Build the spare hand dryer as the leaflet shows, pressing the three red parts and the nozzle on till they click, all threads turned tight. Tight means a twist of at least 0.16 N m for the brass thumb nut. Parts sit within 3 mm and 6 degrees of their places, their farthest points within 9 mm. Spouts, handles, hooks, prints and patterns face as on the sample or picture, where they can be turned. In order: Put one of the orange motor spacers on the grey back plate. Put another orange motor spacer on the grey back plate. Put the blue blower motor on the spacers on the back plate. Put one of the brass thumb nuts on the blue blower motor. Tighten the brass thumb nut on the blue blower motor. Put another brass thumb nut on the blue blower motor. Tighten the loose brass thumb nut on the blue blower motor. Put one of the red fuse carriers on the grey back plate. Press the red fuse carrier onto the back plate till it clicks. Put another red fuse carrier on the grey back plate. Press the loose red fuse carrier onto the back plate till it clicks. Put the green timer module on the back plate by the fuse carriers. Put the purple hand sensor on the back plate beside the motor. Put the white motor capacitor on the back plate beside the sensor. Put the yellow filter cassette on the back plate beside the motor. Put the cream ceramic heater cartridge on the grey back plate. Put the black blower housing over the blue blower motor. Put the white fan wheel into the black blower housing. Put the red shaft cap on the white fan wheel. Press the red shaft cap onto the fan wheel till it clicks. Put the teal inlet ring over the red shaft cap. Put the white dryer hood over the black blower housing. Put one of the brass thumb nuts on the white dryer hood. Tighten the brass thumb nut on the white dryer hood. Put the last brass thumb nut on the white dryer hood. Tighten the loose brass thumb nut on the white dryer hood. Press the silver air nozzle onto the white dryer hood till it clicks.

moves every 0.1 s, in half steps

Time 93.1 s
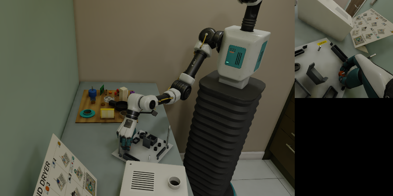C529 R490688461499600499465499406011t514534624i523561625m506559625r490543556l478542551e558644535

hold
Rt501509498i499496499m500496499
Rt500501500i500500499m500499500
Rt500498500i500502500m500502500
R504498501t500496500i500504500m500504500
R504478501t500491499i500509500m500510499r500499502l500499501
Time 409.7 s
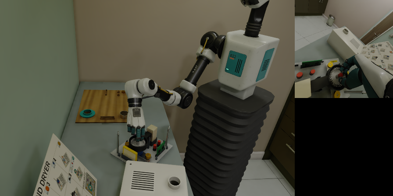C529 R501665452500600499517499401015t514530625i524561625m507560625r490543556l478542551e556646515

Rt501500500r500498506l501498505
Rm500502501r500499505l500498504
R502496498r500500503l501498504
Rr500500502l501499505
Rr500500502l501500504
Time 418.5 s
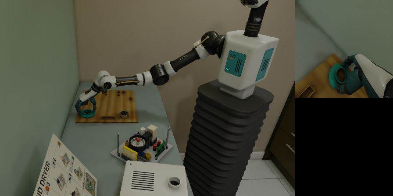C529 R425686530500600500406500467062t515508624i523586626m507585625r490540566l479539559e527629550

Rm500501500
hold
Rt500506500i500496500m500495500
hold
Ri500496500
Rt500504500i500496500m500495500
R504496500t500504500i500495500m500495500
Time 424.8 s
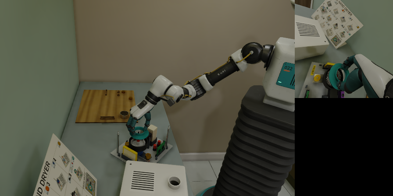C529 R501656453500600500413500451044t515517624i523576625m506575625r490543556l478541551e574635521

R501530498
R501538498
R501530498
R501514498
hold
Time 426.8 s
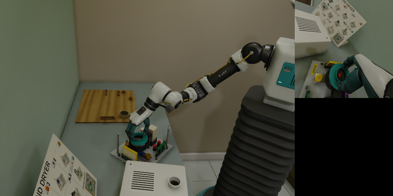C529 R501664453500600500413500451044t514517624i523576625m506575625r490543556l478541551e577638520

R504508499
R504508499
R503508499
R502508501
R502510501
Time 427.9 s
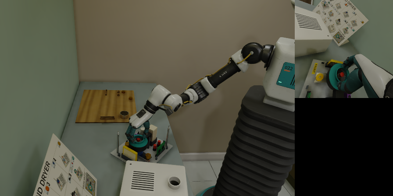C529 R501668452500600499413500451044t514516624i524576625m506575625r490543556l478541551e578639520

Rt500498500i500502500m500502500
R504498499t500496500i500504500m500504500
R507484492500502500500t500493500i500508500m500509500r500499502l500499501
R514470480500504500500t501493500i500509500m500509500l500499503
R525462454499508502500t501496500i500505500m500506500r500498506
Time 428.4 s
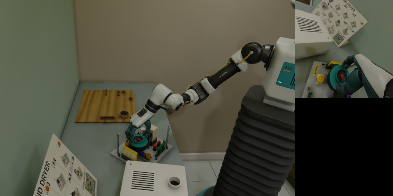C529 R502665450500600499412500452061t514508624i524585625m506585625r490542558l478540553e578639518

R536468432500514500500t501500500i500501500m500501500r500499504l501499505
R547474413500520500500
R550478403500524500500r500500502l500500503
R552480400500528500500r500500502l500500502
R552480400500530500500
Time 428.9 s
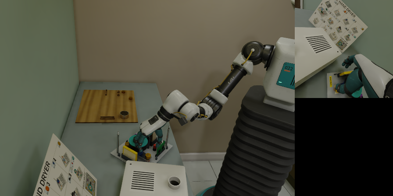C529 R513659428500600499405500470060t515509624i524585625m506585625r490541563l478540558e588644490

R553478402502532501500r500500502
R553478402502532501500r500500502l501500501
R553478402500530500500
R549480407500528500500r500500502
R546480415500524500500
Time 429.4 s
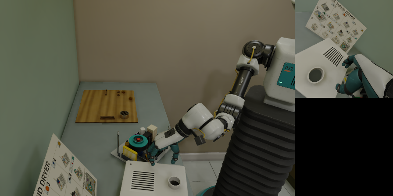C529 R525655404500600499400500496060t515509624i524585625m506585625r490541566l479540559e601636462

R542482421500520500500
R537486433500516500500
R531492443499512502500
R524502458l500499501
R519510471500504500500
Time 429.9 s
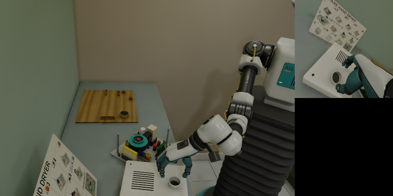C529 R533654389499600500400499506060t515509624i524585625m506585625r490541566l479539560e606626449

R511508487
hold
hold
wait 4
R503498503
hold
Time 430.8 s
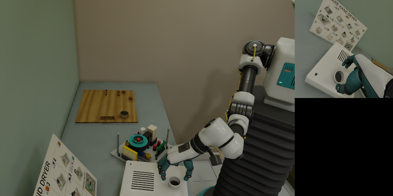C529 R534655388500600500400500507060t515509624i524585625m506585625r490541566l479539560e606625449

hold
hold
hold
R503496499
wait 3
R503506503
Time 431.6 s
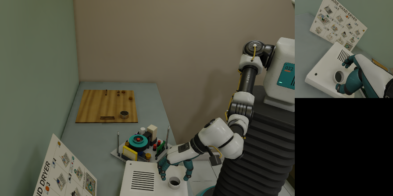C529 R533655388500600500400500507060t515509624i524585625m506585625r490541566l479539560e606625449

R505516504
R505524504
R504522501
R504518501
R502512501
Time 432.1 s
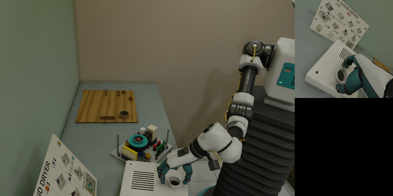C529 R534661388500600500400500507060t515509624i524585625m506585625r490541566l479539560e607627450

R502506501
hold
hold
hold
Rt500506500i500495500m500495500
hold
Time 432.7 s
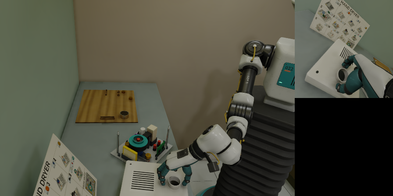C529 R534662388500600500400500507055t515512624i524582625m506582625r490541566l479539560e607627450

Ri500495500m500495500
Rt500504500i500495500m500495500
Rt500504500i500495500m500495500
Ri500495500m500495500
Rt500498500i500495500m500495500
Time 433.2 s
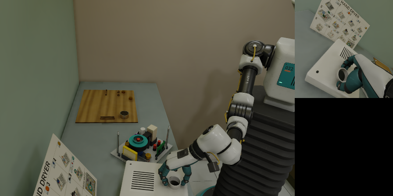C529 R534662388500600500400500507044t515516624i523575625m506575625r490541566l479539560e607627450

Rt500498500i500495500m500495500
Ri500495500m500495500
Ri500495500m501500500
Rt501510499i500496499m500497499r500500499l500501499
Rt502528495i499489497m500489496r500500497l500500498
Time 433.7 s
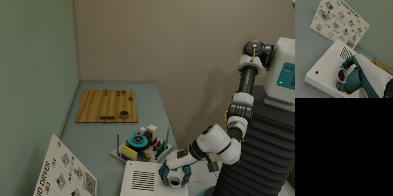C529 R534662388500600500400500507040t515515624i524570625m506571625r490541566l479539559e607627450

Rt504543487i498482494m499482493l501500497
Rt504544484i497479493m499480492r500500497l501500497
Rt504545483i497476492m499477491r500500497
Rl501500497
R502498501r500500497
Rl500500498
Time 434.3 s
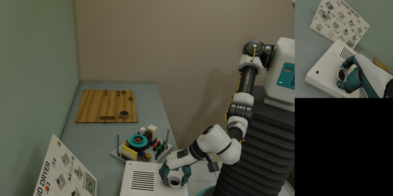C529 R534662388500600500400500507037t515518624i524570625m506570625r491540560l480539554e607627450

R504498501r499500497l500500498
hold
hold
Rr500501498l500501499
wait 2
R504474501500498500500r500501499l500501499
R503446503500496500500
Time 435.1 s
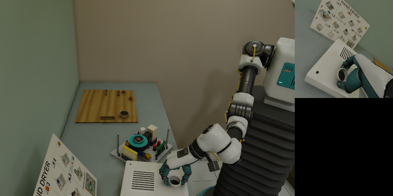C529 R534660389501600500400501507037t515518624i524570625m506571625r490541557l478541551e607627450

R500412506499484502500
R500392513499470502500t504543483r500501499l500501500
R497376520499454502500
R497376525499446502500
R496386522499448504500
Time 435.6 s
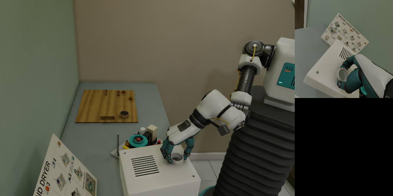C529 R533635392501600500403501474037t515519624i524570626m506571626r490542556l478542551e604626450

R499400519501456503500
R498414516501468503500m499476489r499501500
R502430513499478502500
R501458509499488502500
R503478503
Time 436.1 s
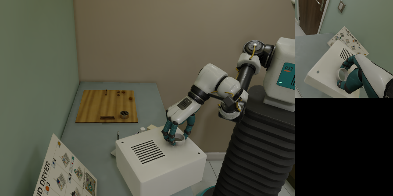C529 R532619395501600500411501454036t514519624i524570626m504571626r489543556l478542551e597621450

hold
R504494499499500504500
hold
hold
B499499500
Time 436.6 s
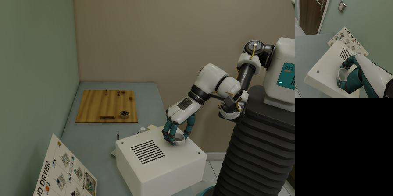C529 R532619395500600500411500454036t514519624i524570626m504571626r489543556l478542551e597621450

B495495498
B489490497
B482484495
Ri496475491m501475488 B476479493
B472474492
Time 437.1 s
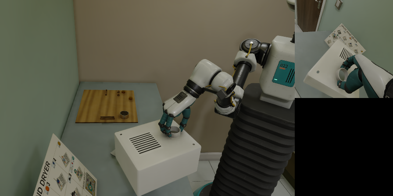C529 R529619408500600501411500455037t514519624i524570626m506571626r489543556l478542551e596621460

B468470491
B465468490
B463467489
B463467489
B464467489
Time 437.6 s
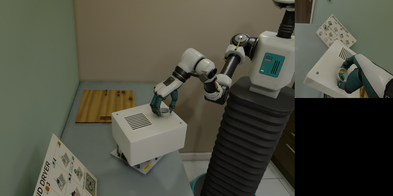C529 R523619439500600500409500459037t514519624i523570625m507571626r489543556l478542551e591621487

B466469490
B468471491
B472474492
B476478493
B481483494
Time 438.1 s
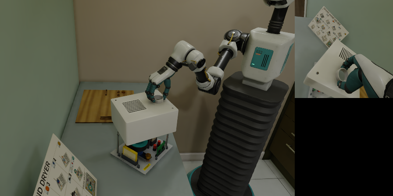C529 R519619463500600500408500461037t514519624i523570625m507571626r489543556l478542551e589621510

B487488496
B493493498
hold
hold
hold
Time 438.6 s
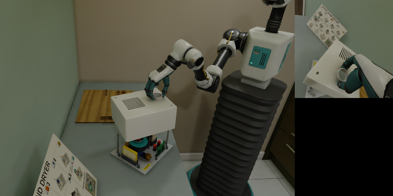C529 R518620467500600501408500462037t514519624i523570625m507571626r489543556l478542551e588621515

hold
hold
hold
Rt507543483
hold
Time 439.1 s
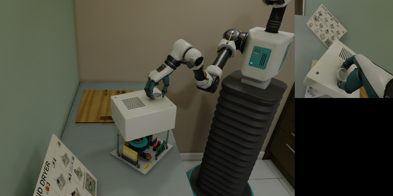C529 R518619468500600500408500462037t515519624i523570625m507571626r489543556l478542551e588621516

hold
R503500511499484504500
R501508521498468506500
R499510527497458505500
R500508523497456505500t503543483
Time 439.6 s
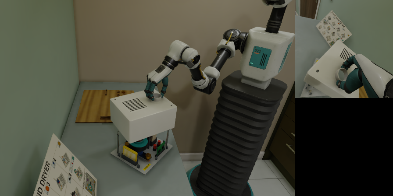C529 R517622471498600499418498443037t517519624i523570626m507571626r489543556l478542551e586625521

R501506519497454505500
R502510515497454503500
R502512515495462503500
R503516513495472503500
R504508509497484503500
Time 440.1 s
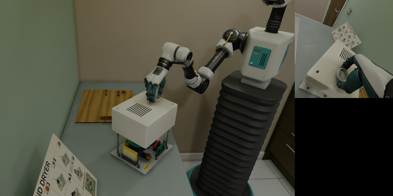C529 R517627474497600497440496420037t516519624i523570625m507571626r489543556l478542551e580630532

R503500503498494501500
hold
hold
Rt503543483i498476492
R504492501
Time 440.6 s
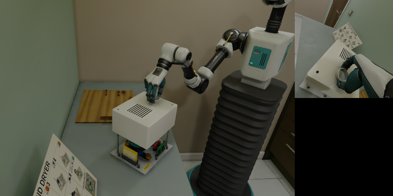C529 R517627474497600496441496419037t516519624i524570626m507571626r489543556l478542551e580630533

hold
hold
hold
hold
hold
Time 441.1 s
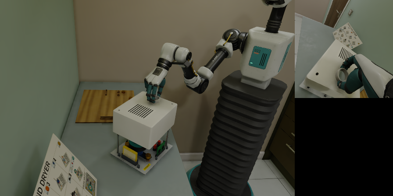C529 R517627475497600496441496419037t514518624i524570625m507571626r489543556l478542551e579630533

hold
R504492501498500501500
hold
Rt506544483
R504496499498502501500
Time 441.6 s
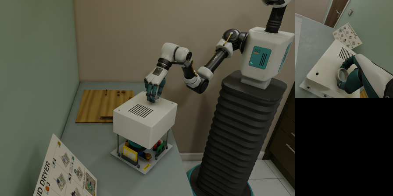C529 R517627475497600496441495420037t514518624i524570625m507571626r489543556l478542551e579630533

R504502499498504501500
R506508500498508501500
R506516502498508501500
R506524502498506501500
R504536501
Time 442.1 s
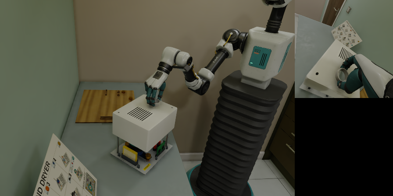C529 R517632474497600496437495423037t514518624i524570625m507571626r489543556l478542551e582633534

R502546501t507544483m498475488
R502554501
R504552501
R504548501
R504544499
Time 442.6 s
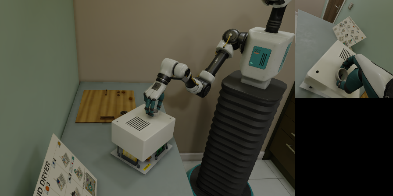C529 R517646475497600496437495423037t516518624i524570626m506570626r489543556l478542551e586639538

R504538499
R504530501
R504520501497500503500
R504512501
R502502499
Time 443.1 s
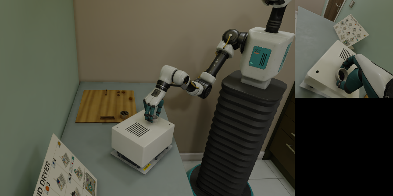C529 R517654475497600495437494423037t516518624i524570626m506570626r489543556l478542551e588642541

hold
hold
R504492501
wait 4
Rt504544483
hold
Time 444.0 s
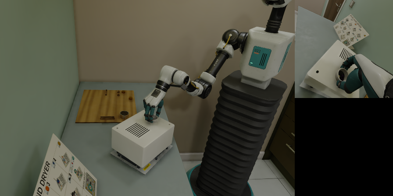C529 R517654475497600495437494423037t516518624i524570626m506570626r489543556l478542551e588642541

hold
hold
R504494501499496502500
R504496501499488502500
R502498501499488502500
R501500502
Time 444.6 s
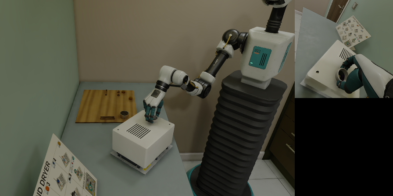C529 R517654475497600496441495419037t516518624i524570626m506570626r489543556l478542551e587642542

R502502501
R504504501
R504504499
R504506501
R504504501
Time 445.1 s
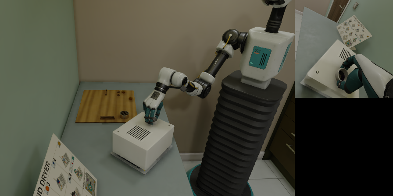C529 R517657475497600496441495419037t516518624i524570626m506570626r489543556l478542551e588643543

R504506501
R502504501
R504504501
R504504501
R504504501
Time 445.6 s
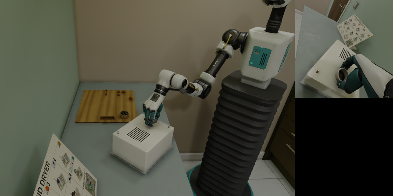C529 R517660475497600496441495419037t516518624i524570626m506570626r489543556l478542551e589644543

R502502499
Rt503544483
R504500501
hold
hold
R504504501500500500500t502528493i498485496m499484493
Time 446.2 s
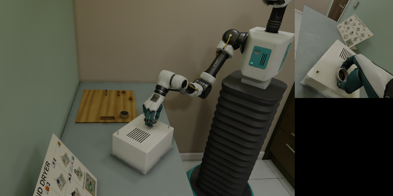C529 R517660475497600496441495419037t515518624i524570626m506571626r489543556l478542551e589643543

Rt500505499i500497499m500497499
Rt500498500i500502500m500502500
R503500503t500496500i500504500m501503500
R501484511498502501500t500493500i499507500m500507500r500499501l500499501
R496468524499508502500t500491500i499511499m500511499r500500503l500500503
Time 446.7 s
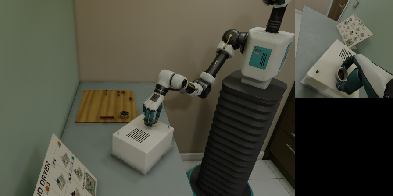C529 R517659476497600496440495420049t515513624i524577626m506577626r490542557l478541552e588643544

R488464553500522500500t500495500i499508499m500508499r500499504l501498505
R481476580501536498500t500500501i500503500m500503500l501499503
R476490597502548499500t500502500r501497504l501498504
R474496597502554499500t500502500m500499500r500498504l501499504
R475496593502558499500r500499505l501499503
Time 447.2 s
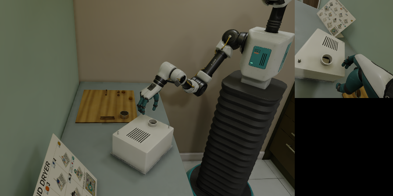C529 R511655496497600498416496446055t515511624i524582625m506582625r490540563l479539558e586646555

R476496589501558496500r500500502l500500502
R476496589501558496500r500500502
R476498591503556497500
R476496591502552499500
R477496587502546499500
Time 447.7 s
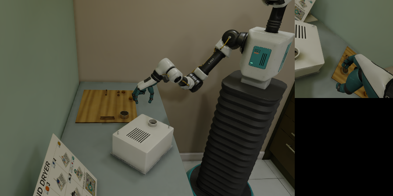C529 R505655519499600499400499490055t515512624i524582625m506582625r490540566l478539560e582646568

R480496575501536498500
R486496560501524498500
R493496535500512500500
hold
hold
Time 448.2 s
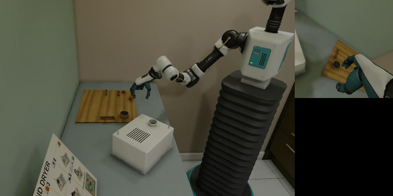C529 R502655529500600499400500505055t515512624i524582625m506582625r490540566l478539560e579643578

hold
R502496499
hold
Rt500498501i499504501m500495498
Rt500491501i497512501m499482489
Rt500482500i494519499m499468472
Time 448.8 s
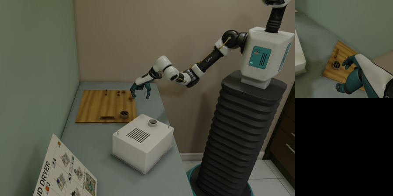C529 R502655529500600499400500505057t515509625i523587627m506575622r490540566l478539560e579643578

Rt500480498i494519497m500468461
Rt500485497i494512497m501481463
Rt500492498
hold
Rt500499500m500500496
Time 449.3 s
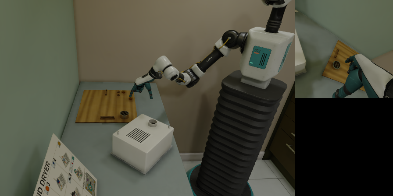C529 R502655529500600500400500505072t515487623i515605623m506543576r490540566l478539560e579643578

hold
R501498504500502500500t500511502i500490502
R495508526500510500500t500517502i500482502
R487520555500520500500t500516501i500483501
R480530582500534500500t500511500i500488500
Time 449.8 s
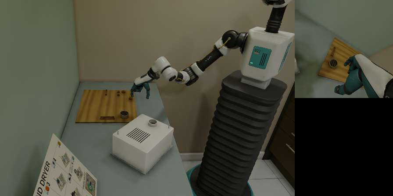C529 R500658536500600500401500514046t515504625i515588625m506543574r490540566l478539560e578642583

R475534595500546500500t500510500i500488500
R474536599502556501500t500513500i500487500
R474536597502560501500t500512500i500489500
R477536595502562501500t500509500i500495500
R477536595500562500500t500501499i500495499
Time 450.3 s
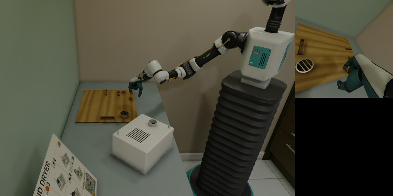C529 R493668560500600500420500559024t515519625i515574625m506543574r490540566l478539560e576637595

R475534593500558500500t501515497i502481496m500500498r500501498l501500498
R475534593500554500500t500505499i500494499m501500500r500501500l501500500
R478532581502544501500t501520496i502483496m500500498r500500498l500500498
R484530568502532501500t500494501i499510502m500500502r500500501l500500501
R490528545500520500500i499510502
